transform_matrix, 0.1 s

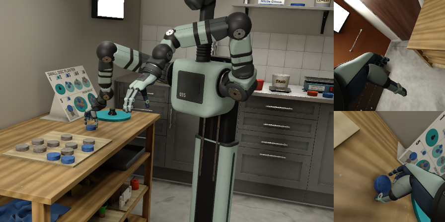R 242 -546 29, -1 0 -100, 12 -99 -1, 44, tips 12 0 105, 12 78 106, 5 36 62, -9 34 55. L 516 84 278, 0 0 -100, -100 0 0, 81, tips 13 10 103, 18 -89 104, 3 -89 105, -11 -90 102. Base. Camera 1334 951 549, -73 -65 -23, -68 73 6
right matrix: 0.992 0.122 -0.011 0.242 0.123 -0.992 0.004 -0.546 -0.011 -0.005 -1.000 0.029; gripper: 0.044; thumb: 0.012 0.000 0.105; index: 0.012 0.078 0.106; middle: 0.005 0.036 0.062; ring: -0.009 0.034 0.055
left matrix: -0.001 -1.000 -0.002 0.516 -1.000 0.001 0.002 0.084 -0.002 0.002 -1.000 0.278; gripper: 0.081; thumb: 0.013 0.010 0.103; index: 0.018 -0.089 0.104; middle: 0.003 -0.089 0.105; ring: -0.011 -0.090 0.102
base: 0.000 0.000 0.000

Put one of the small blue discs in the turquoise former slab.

right matrix: 0.992 0.123 -0.010 0.242 0.123 -0.992 0.003 -0.547 -0.009 -0.004 -1.000 0.022; gripper: 0.035; thumb: 0.012 0.007 0.105; index: 0.012 0.071 0.106; middle: 0.005 0.036 0.063; ring: -0.008 0.034 0.055
left matrix: -0.001 -1.000 -0.001 0.516 -1.000 0.001 0.001 0.084 -0.001 0.001 -1.000 0.278
